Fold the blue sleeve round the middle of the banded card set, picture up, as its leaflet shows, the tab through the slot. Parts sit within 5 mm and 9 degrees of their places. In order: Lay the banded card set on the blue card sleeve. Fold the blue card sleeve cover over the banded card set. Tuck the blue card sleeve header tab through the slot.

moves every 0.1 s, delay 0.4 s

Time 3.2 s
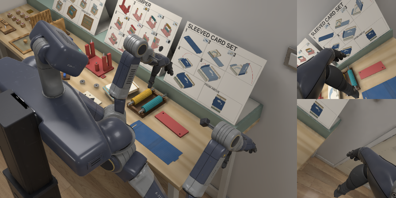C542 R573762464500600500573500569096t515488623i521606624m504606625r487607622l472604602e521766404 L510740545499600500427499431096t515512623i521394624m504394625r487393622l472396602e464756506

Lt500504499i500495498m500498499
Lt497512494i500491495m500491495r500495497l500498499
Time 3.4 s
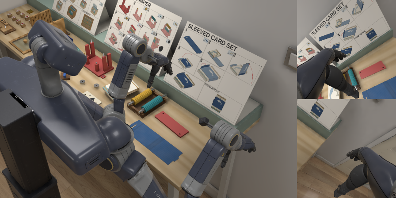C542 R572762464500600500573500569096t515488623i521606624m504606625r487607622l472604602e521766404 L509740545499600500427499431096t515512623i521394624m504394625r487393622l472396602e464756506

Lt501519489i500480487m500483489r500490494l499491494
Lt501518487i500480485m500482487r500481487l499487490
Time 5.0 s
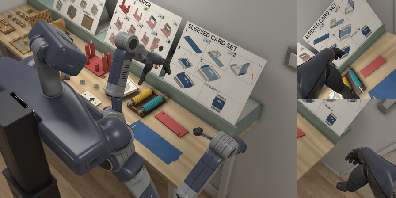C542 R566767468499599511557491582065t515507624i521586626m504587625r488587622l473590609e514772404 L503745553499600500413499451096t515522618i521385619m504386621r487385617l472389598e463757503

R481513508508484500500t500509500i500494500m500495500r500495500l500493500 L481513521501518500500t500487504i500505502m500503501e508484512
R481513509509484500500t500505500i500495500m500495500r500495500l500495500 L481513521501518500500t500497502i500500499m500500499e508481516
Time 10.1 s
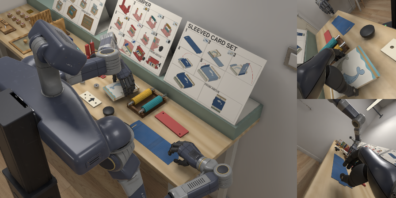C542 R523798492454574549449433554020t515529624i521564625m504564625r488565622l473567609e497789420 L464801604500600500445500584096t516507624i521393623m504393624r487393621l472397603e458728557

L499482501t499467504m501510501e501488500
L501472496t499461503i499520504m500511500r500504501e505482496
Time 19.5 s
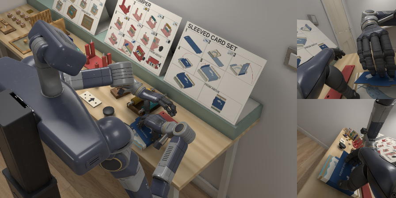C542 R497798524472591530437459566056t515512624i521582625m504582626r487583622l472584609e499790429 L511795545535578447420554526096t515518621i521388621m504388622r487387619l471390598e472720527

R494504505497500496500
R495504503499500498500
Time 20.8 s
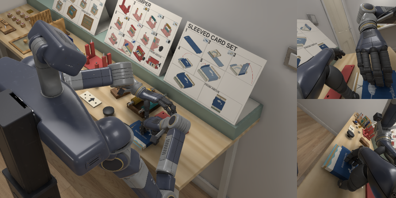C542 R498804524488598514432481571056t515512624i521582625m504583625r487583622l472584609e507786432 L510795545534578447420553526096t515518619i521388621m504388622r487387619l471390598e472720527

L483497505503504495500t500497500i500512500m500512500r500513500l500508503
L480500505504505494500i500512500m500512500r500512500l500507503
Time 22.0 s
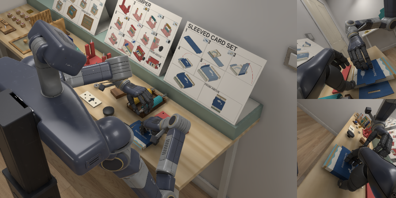C542 R498804524488598514432481571056t515512624i521582625m504583625r487583622l472584609e507786432 L491791551541577451437562546039t515486625i521432625m504432625r487432622l472427609e469719538

L488513497501502498500t500497500i500501500m500501500e497509506
L491514495t500493498i500503499m500502499e498511504
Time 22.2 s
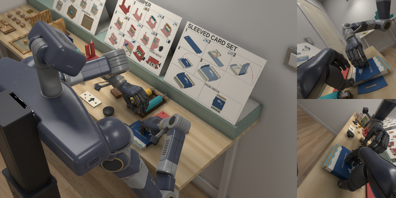C542 R498804524488598514432481571056t515512624i521582625m504583625r487583622l472584609e507786432 L487791552542577452440563549030t515481625i521437625m504437625r487435622l472432609e466717543

L493513495t501485496i500506498m500503499
L494513495t500500501i500498500m500499500
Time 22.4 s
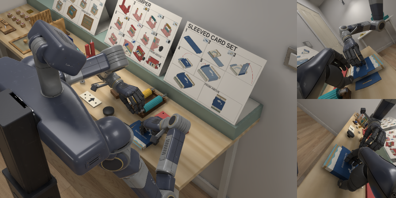C542 R498804524488598514432481571056t515512624i521582625m504583625r487583622l472584609e507786432 L482792553544577453446564554019t515472625i521439626m504438625r487437622l472435609e465716547

L495513495t500505502
L497511496m500497501
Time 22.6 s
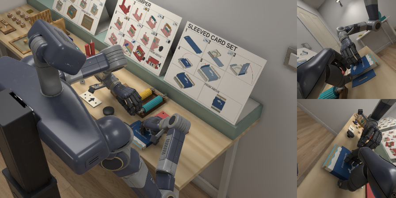C542 R498804524488598514432481571056t515512624i521582625m504582625r487583622l472584609e506786431 L480795553544576453448565556012t515468624i521441625m504440625r487438622l472436609e464718549

Rm500498501 L499508497
L500507498
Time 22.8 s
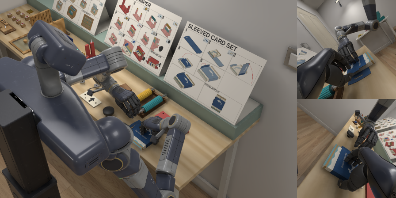C542 R498804524488598514432481571056t515512624i521582625m504582626r487583622l472584609e507786432 L478798552544576453448565556010t515466623i521442625m504440625r487438622l472436609e464721549

L501506499
Rm499498500 L502503497
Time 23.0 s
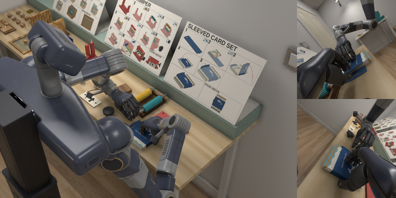C542 R498804524488598514432481571056t515512624i521582625m504582626r487583622l472584609e507786432 L477801551544576453448565556009t515464624i521441625m504440625r487438622l472436609e463723549

L503501495
L504499495
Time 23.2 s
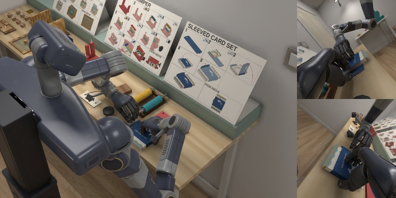C542 R498804524488598514432481571056t515512624i521582625m504582626r487583622l472584609e507786432 L477803550544576453448565556013t515467625i521439625m504439625r487438622l472436609e463725549

L504498496t499502500
Rm500499501 L503496496
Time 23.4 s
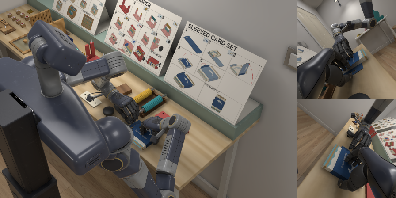C542 R498804524488598515432481571056t515512624i521582625m504582626r487583622l472584609e507786432 L477805550544576453448565556013t515467624i521439625m504439625r487438622l472436609e463726549

L503495496e501493499
L503493497
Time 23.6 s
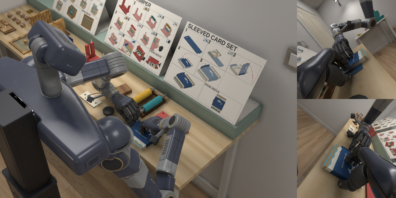C542 R498804524488598514432481571056t515512624i521582625m504582625r487583622l472584609e507786432 L478805549544576453448565556012t515466624i521439625m504439625r487438622l472436609e464726548

L503491497t500495499
L504490496t500494499
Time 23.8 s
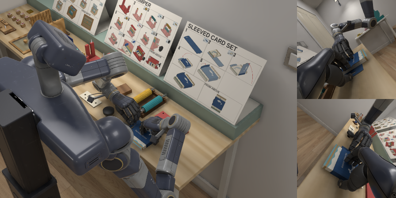C542 R498804524488598514432481571056t515512624i521582625m504582625r487583622l472584609e507786432 L478804548544576453447564556015t515469625i521439625m504439625r487438622l472436609e464725547

L504490495t500492498
L506490493
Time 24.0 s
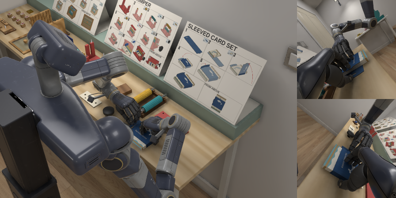C542 R498804524488598514432481571056t515512624i521582625m504582625r487583622l472584609e507786432 L479803548544577453447564556018t515472625i521439625m504439625r487438622l472436609e465724547

L507491492t501492498
Rm500501502 L508494491t501494499
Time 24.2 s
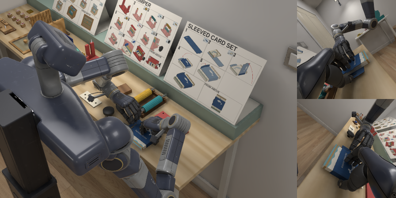C542 R498804524488598514432481571056t515512624i521582625m504582625r487583622l472584609e507786432 L479802547544577453447564556019t515473625i521439625m504439625r487438622l472436609e465722547

L508496492
R499503500 L506497493t500502501
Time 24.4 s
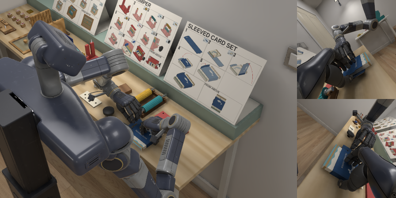C542 R498804524488598514432481571055t515512624i521582625m504581625r487583622l472584609e507786432 L480800547544577453447564556018t514472625i521439625m504439625r487438622l472436609e465720545

R499501500 L505498494t500504501
L502499497500500500500
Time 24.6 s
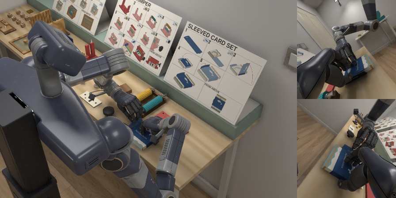C542 R498804524488598514432481571055t515512624i521582625m504581625r487583622l472584609e507786432 L481797545544577453447564556012t514466623i521439625m504439625r487438622l472436609e466718544

Rm500501501
hold
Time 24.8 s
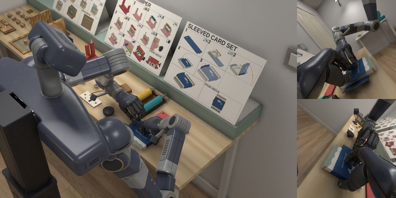C542 R498804524488598514432481571056t515512624i521582625m504582625r487583622l472584609e507786432 L483797543544577453448564556009t515464623i521439625m504439625r487438622l472436609e467717542

hold
Rm500501500 L493499506e497499507
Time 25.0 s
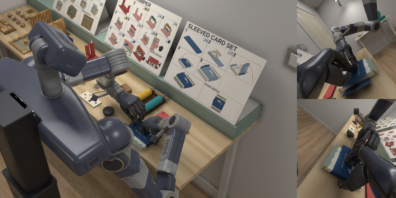C542 R498804524488598514432481571055t515512624i521582625m504582626r487583622l472584609e507786432 L484796542544576453448564556010t515465624i521439625m504439625r487438622l472436609e468716540

L487499514500501500500e494502514
Rm500501500 L483502519
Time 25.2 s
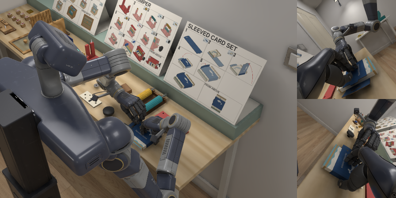C542 R498804524488598514432482571055t515512624i521582625m504582626r487583622l472584609e507786432 L485796542544577453447564556013t515467624i521439625m504439625r487438622l472436609e468716540

L482507519
L488514512
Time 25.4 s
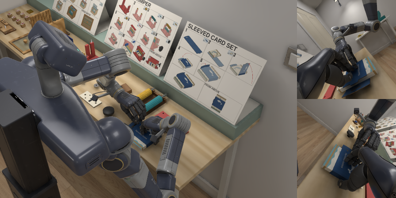C542 R498804524488598514432482571056t515512624i521582625m504582626r487583622l472584609e507786432 L484796542544577453448564556013t515467624i521439625m504439625r487438622l472436609e468716540

L495519503e494515510
Rm499502501 L499517499
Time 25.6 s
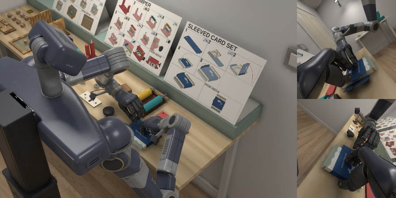C542 R498804524488598514432482571056t515512624i521582625m504582625r487583622l472584609e507786432 L481796546544577453448564556013t515467624i521439625m504439625r487438622l472436609e466716543

L501512498
L504506495
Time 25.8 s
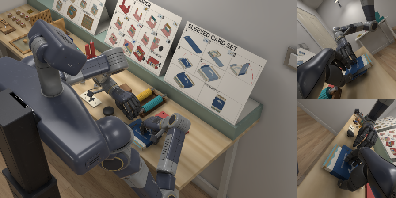C542 R498804524488598513432482571056t515512624i521582625m504582625r487583622l472584609e507786432 L478797549544577453448564556013t515467624i521439625m504439625r487438622l472436609e465719547

L506500493
L506497492
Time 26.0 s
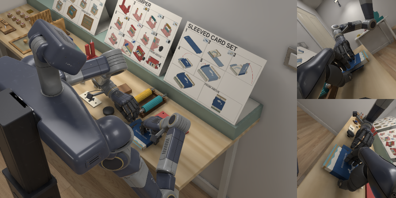C542 R498804524488598513432482571056t515512624i521582625m504582625r487583622l472584609e507785432 L477803550544576452448565556013t515467624i521439625m504439625r487438622l472436609e463723549

L505495493
Rm500502500 L504493495
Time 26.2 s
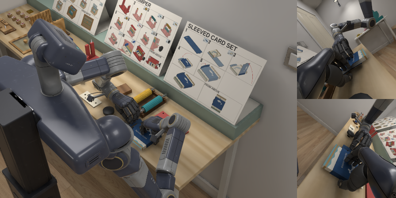C542 R498804524488598513432482571056t515512624i521582625m504582625r487583622l472584609e507785432 L478805550544576453448565556012t515467624i521439625m504439625r487438622l472436609e463725550

L503491497
L502490497
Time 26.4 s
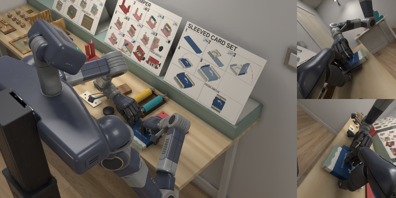C542 R498804524488598513432482571056t515512624i521582625m504582625r487583622l472584609e507785432 L479805548543577453448564556013t515467624i521439625m504439625r487438622l472436609e464725548

L502490497
Rm500502501 L503490496t500499500
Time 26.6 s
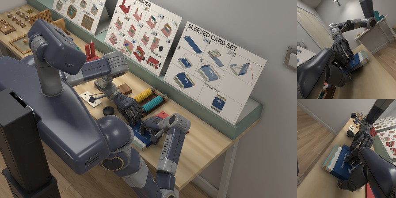C542 R498804524488598513432482571056t515512624i521582625m504582625r487583622l472584609e507785432 L480804547544577453448564556014t515468624i521439625m504439625r487438622l472436609e465724547

L504491494
L505493493
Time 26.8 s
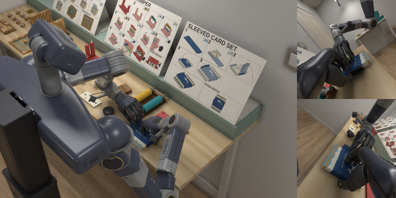C542 R498804524488598513432482571056t515512624i521582625m504582625r487583622l472584609e507785432 L481802546544577453448564556014t515468624i521439625m504439625r487438622l472436609e465722546

L505496493t500498500e501494497
L504498494
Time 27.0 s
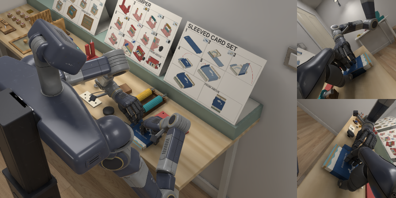C542 R498804524488598513432482571056t515512624i521582625m504582625r487583622l472584609e507785432 L482799545544577453448564556014t515469624i521439625m504439625r487438622l472436609e466720545

L504499495
L503499496
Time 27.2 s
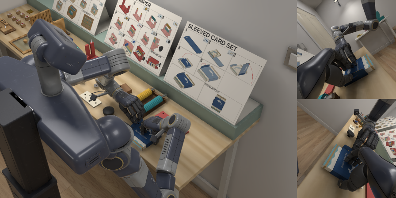C542 R498804524488598513432482571056t515512624i521582625m504583625r487583622l472584609e507785432 L483798544544577453448564556015t515469625i521439625m504439625r487438622l472436609e467718543

Lt501496499
hold
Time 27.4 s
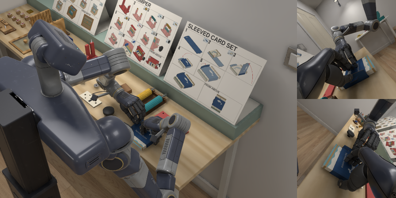C542 R498804524488598513432482571056t515512624i521582625m504583625r487583622l472584609e507786432 L484797543544577453448564556015t515469625i521439625m504439625r487438622l472436609e467717542

Lt501495499
R499500499 L499499500t501499499i500495500m500496500r500496500l500496500
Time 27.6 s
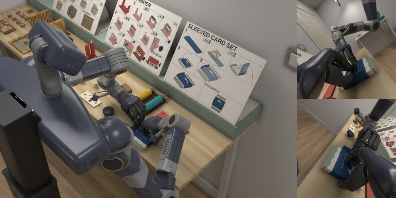C542 R498804524488598513432482571056t515512624i521582625m504582625r487583622l472584609e507786432 L485797542543577453448564556016t514470625i521439625m504439625r487438622l472436609e467716541

R499490498m500501501 L493493506t501501499m500495500r500495500l500495500
R502479496 L486484514t501502499
R511473488m500499500 L481473518t500504500e492481513
R521472478 L480466519e486469519
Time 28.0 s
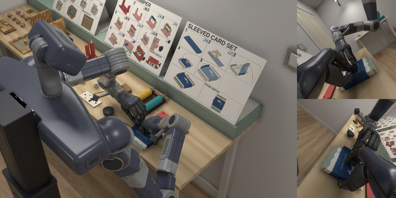C542 R498804524488598513432482571056t515512624i521582625m504583625r487583622l472584609e507786432 L485797542544577453448564556015t515470625i521439625m504439625r487438622l472436609e467716541

R525472472 L483468516e484469518
R525474472 L488477511e486477514
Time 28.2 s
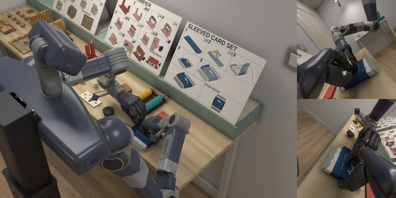C542 R498802524488598513432482571057t515512624i521582625m504584626r487583622l472584609e508785432 L484795543543577453448564556018t515469624i521436625m504436625r487435622l472433609e467715542

R522479476 L494488505e492489508
R516484482 L498496501
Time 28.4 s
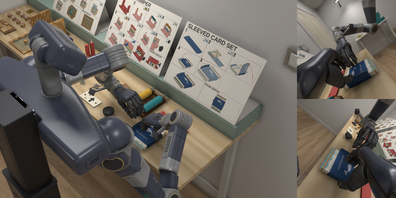C542 R501797521488598513432483571056t515512624i521582625m504584626r487583622l472584609e510784432 L480790547544577453448564556021t516471624i521434625m504434625r487433622l472431609e465712544

R508491491
hold
